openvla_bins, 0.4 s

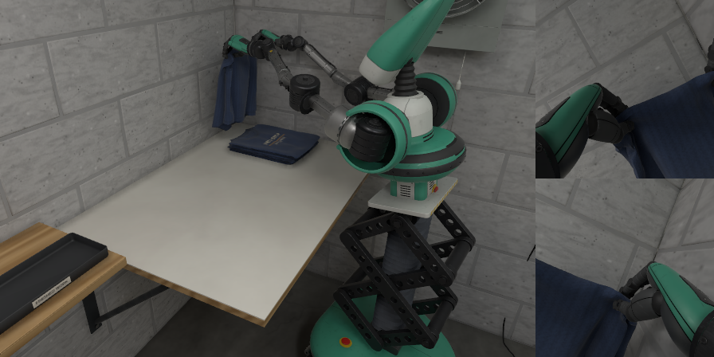R -69 -569 1841, -79 43 45, -46 -89 3, 0, tips 20 36 125, 22 53 126, 7 50 125, -12 43 119, -27 49 109. L -150 -500 1706, -54 33 77, 58 81 6, 2, tips 17 -39 124, 21 -57 126, 3 -54 126, -12 -44 120, -28 -49 109. Base. Camera 1563, 1 -88 -47

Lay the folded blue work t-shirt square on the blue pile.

133 137 130 128 128 127 0 128 128 128 128 128 128 128 128 128 128 128 128 128 128 128 132 137 130 128 128 128 0 128 128 128 128 128 128 128 128 128 128 128 128 128 128 128 128 128 128
